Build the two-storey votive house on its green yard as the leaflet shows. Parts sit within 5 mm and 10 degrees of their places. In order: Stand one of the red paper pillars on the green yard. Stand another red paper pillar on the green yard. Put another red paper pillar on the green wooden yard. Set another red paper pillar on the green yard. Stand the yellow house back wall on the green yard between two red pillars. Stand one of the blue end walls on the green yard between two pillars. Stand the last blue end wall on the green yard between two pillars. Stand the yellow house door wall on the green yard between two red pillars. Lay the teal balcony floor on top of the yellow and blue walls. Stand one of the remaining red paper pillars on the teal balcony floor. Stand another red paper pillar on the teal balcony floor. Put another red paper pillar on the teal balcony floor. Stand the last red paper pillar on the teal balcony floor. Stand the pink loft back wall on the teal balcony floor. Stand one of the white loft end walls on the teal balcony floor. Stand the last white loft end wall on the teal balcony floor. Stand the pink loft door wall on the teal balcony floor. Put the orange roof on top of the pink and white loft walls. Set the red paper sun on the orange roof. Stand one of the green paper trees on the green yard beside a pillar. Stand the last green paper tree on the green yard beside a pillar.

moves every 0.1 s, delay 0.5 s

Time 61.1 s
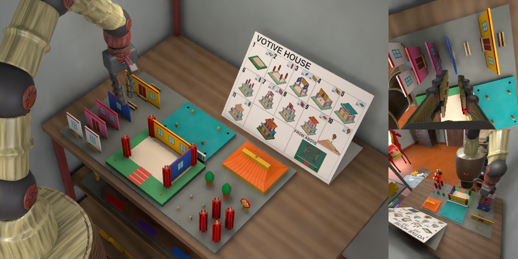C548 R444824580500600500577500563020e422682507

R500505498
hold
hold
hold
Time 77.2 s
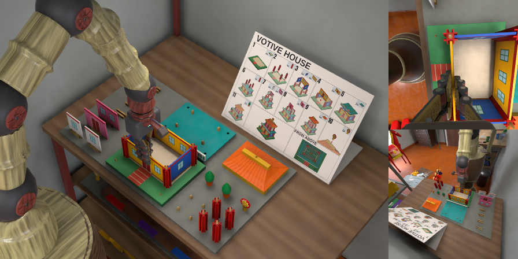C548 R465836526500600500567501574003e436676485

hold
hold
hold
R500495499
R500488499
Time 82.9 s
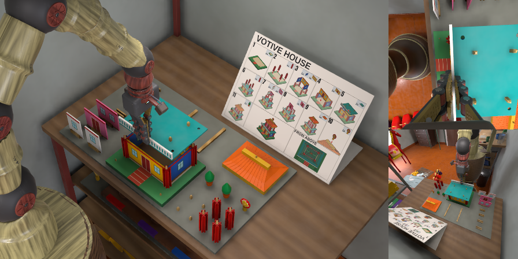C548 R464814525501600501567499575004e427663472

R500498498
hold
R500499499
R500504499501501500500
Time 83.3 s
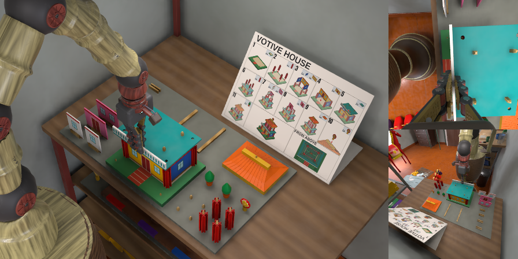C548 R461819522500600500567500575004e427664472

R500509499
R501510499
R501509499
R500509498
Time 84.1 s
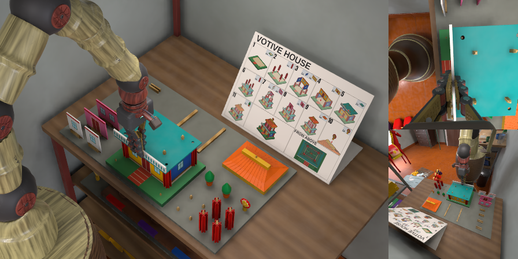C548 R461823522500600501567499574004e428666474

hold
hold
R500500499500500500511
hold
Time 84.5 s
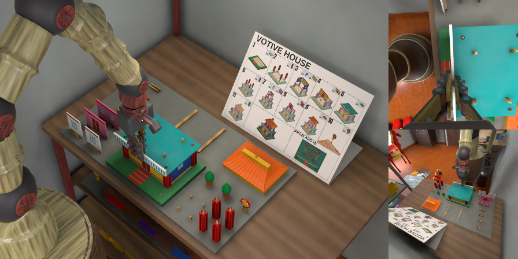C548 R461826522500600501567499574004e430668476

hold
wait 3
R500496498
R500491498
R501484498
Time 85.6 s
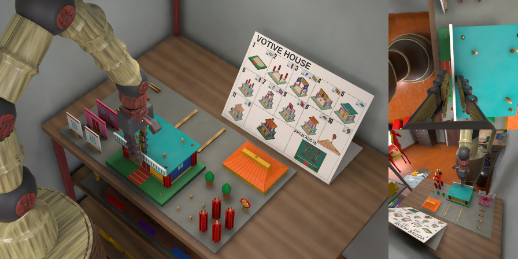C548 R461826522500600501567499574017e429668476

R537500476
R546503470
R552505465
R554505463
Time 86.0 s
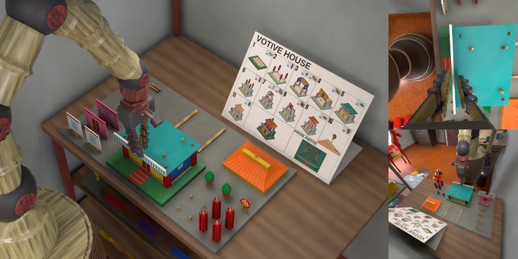C548 R463818520500600501567499574017e427663470

R554505463499500499500
R553505465
R546504469
R538504475
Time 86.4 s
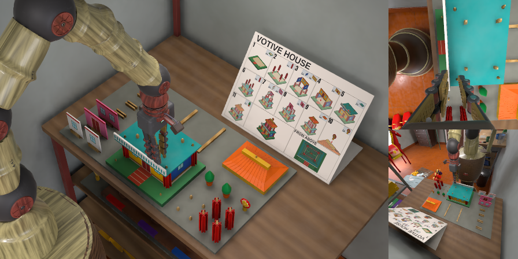C548 R478817511500600502567499574025e433664466

R528508481
R520513486
R511514492
R503511497
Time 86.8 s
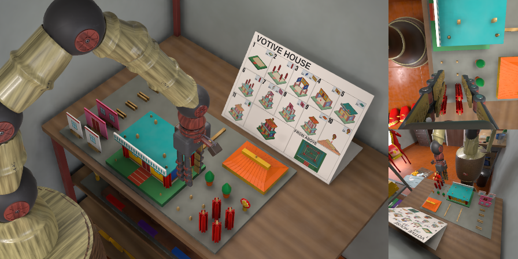C548 R501819496499600501567499574036e446668461

R499505500
hold
hold
hold
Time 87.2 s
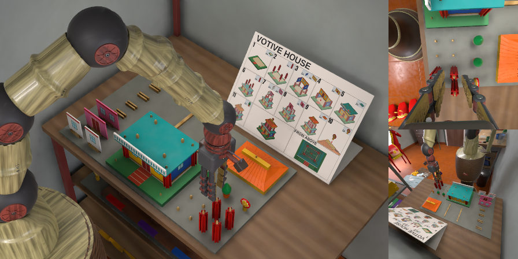C548 R515823487500600501567499574036e456672459

hold
hold
R498498501
hold
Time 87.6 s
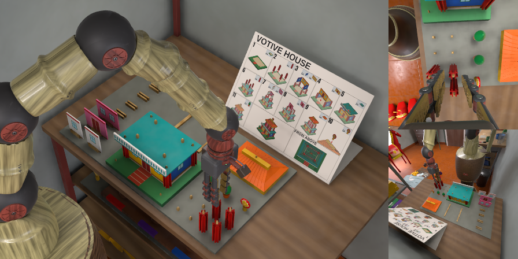C548 R516827486500600501567499574036e458674459

hold
hold
R499505500
R498513500
R498522500
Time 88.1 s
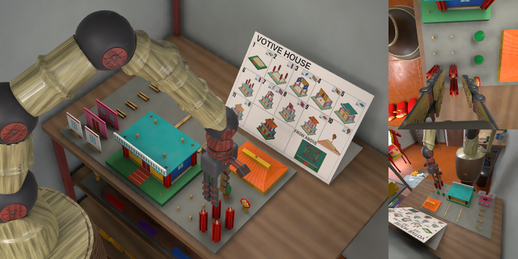C548 R516827486500600501567499574036e458674460

R499525500
R498521500
R499512500500500499483
R499506499
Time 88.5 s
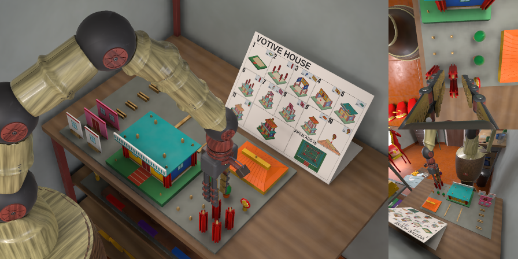C548 R516830486500600500567499574036e459676460

R498503499
hold
hold
hold
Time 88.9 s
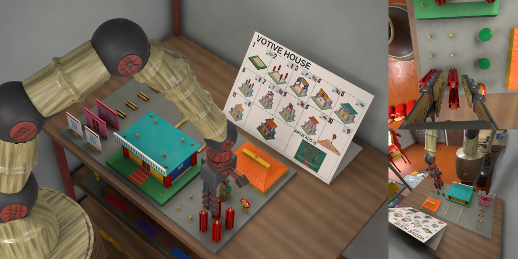C548 R516838487500600500567500574036e463681462

R499498500
hold
hold
R499492500500500500497
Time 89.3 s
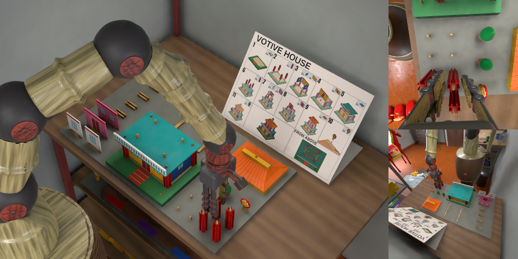C548 R516840486501600500567499574031e464682463

R499484500
R498471502
R495461505
R490455513
R483457522
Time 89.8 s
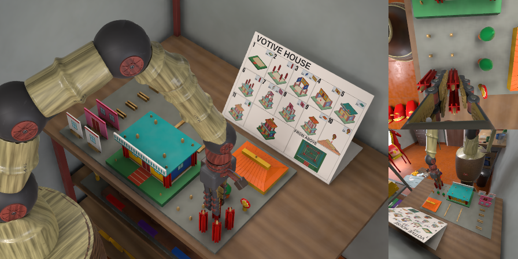C548 R516840486501600500567499574021e464682463

R477466532
R473477540
R469485546
R467487549
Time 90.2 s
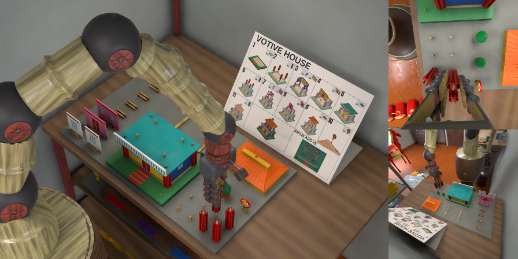C548 R515829488501600501567499574021e458675461

R465487550
R464487550
R465488551
R466488550
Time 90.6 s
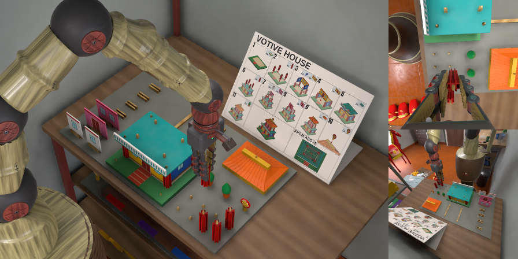C548 R505814503501600500567499574021e445667465

R468489548
R470490543501500502500
R475492536
R481494528
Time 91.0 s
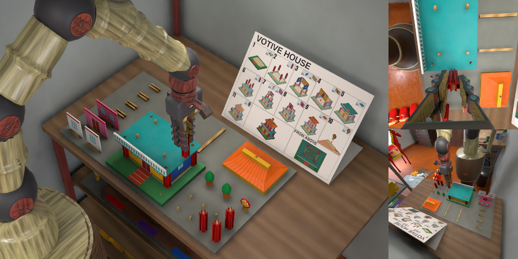C548 R492810522501600500567499574021e438666471

R485501521
R489507516
R493511508
R498509502
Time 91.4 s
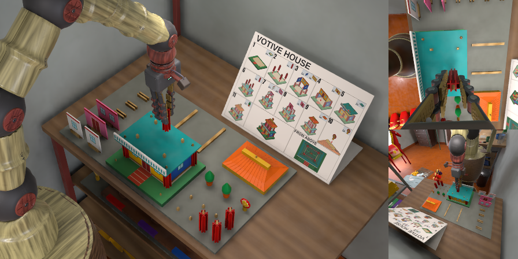C548 R477805544500600500567500574021e431666480

R500504499
hold
hold
R500499498
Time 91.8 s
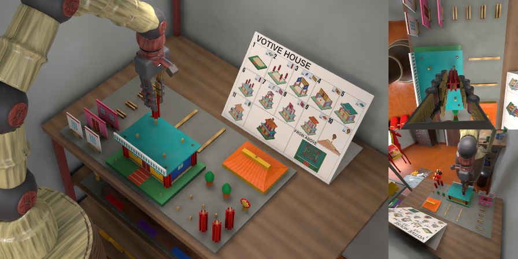C548 R471806553500600500567500574021e431668485

hold
R501502498500500499500
R501505498
R500508498
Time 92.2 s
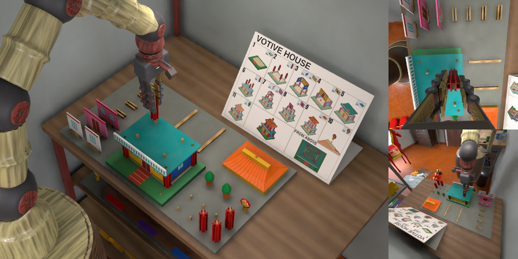C548 R470809554499600500567500574021e431669486

R500509499
R500509499
R500507499
R500503498
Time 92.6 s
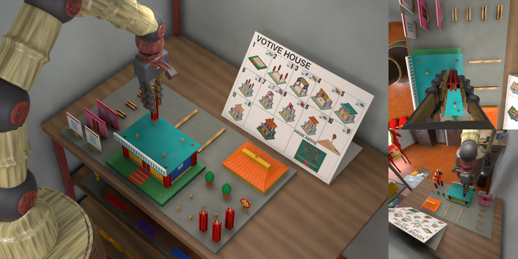C548 R471809554500600500567500574021e431670486

R500500498
Re503499505
hold
hold
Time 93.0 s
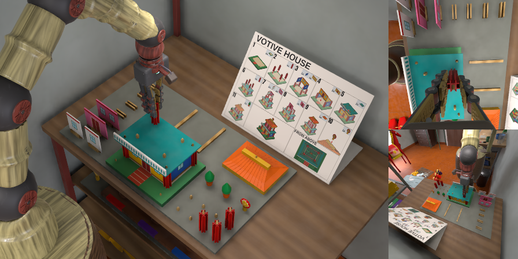C548 R471814554500600500567500574021e432672488

hold
R500500498501500500511
hold
R500500498500500500500
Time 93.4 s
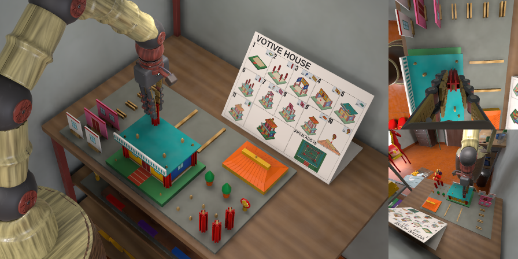C548 R471815554500600500567499574021e432672489

hold
hold
R500497499
R500496498
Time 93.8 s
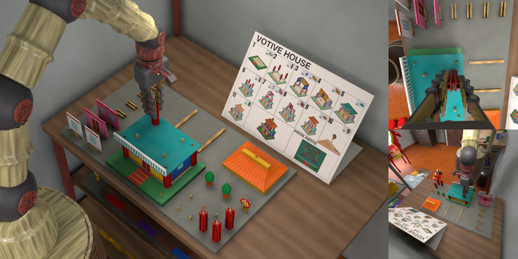C548 R471815554501600501567499574021e433672489

R500492498
R500485499
R500474499
R501466496
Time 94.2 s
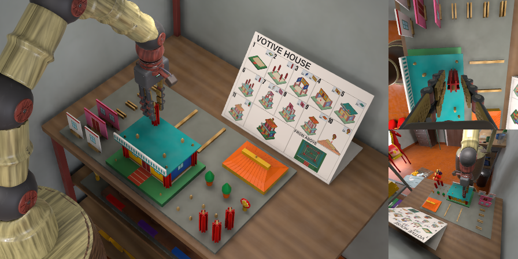C548 R471815554500600501567499574032e433672489

R504464490
R508469483500500500503
R511482475
R514494468
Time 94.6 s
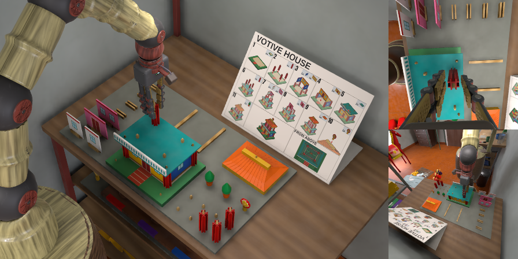C548 R471812554501600501567499574032e432670487

R518505461
R521510455
R523513448
R525513445
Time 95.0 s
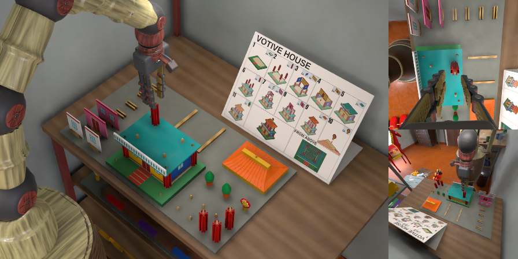C548 R472799550501600501567499574033e429664479

R525514443
R525514443
R525515444
R525515445
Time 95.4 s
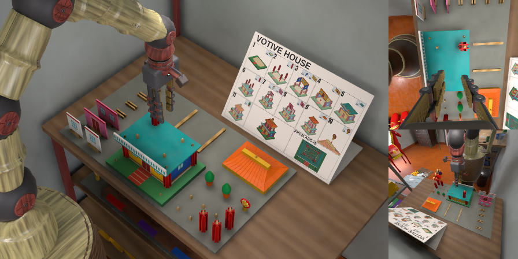C548 R480800534500600501567499574035e430661472

R524514446
R523514449
R519516456
R516518465
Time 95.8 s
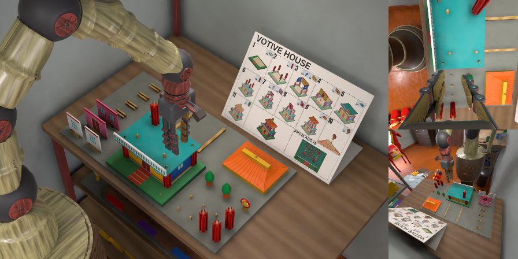C548 R490806511500600502567499574035e435661463

R510522476
R506525486
R502520494
R500512498
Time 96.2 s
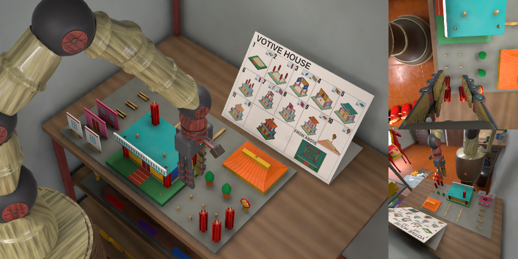C548 R501813488500600502567499574035e442663456

R499505499
hold
hold
hold
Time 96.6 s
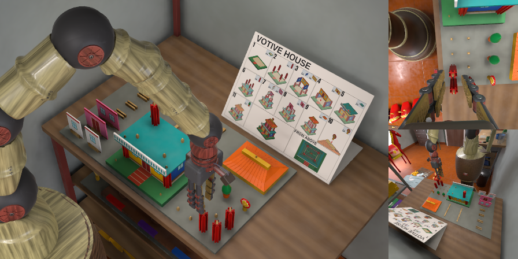C548 R506823477500600501567499574035e451668454

R499505501
R499512501
R498521500
R499525500e520516510
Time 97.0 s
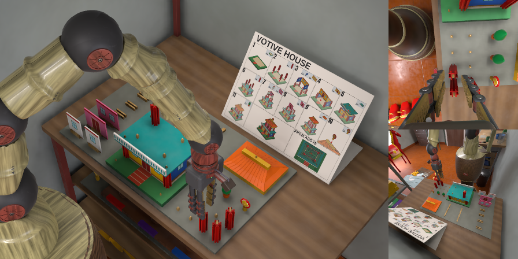C548 R507827476501600501567499574035e453670454

R498521500
R499512500500500500483
R498506499
R498502499
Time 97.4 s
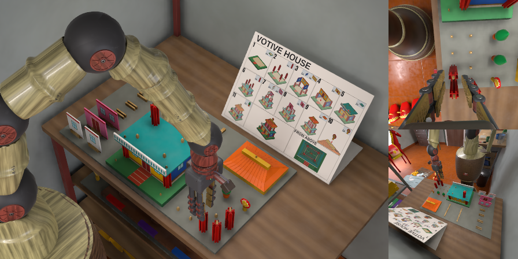C548 R507831476501600501567499574035e456673456

R499500500
hold
hold
hold
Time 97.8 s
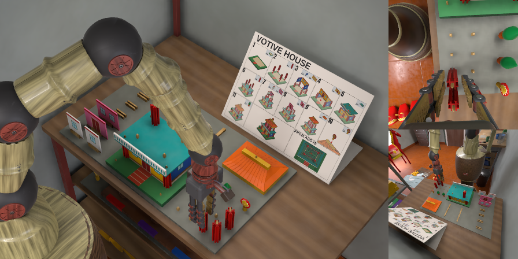C548 R506839476500600500567500574035e462678458

hold
hold
R499491499
R499482500
